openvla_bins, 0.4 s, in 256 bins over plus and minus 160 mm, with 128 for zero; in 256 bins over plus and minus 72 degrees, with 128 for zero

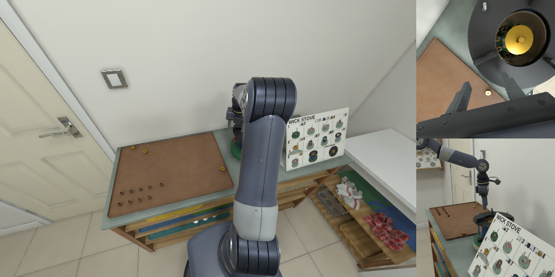R 150 -54 806, 2 66 75, 97 18 -18, 60. Base. Head -16 45. Camera 747, 0 -70 -71

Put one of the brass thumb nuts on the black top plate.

104 172 111 128 148 148 139 128 128 128 128 128
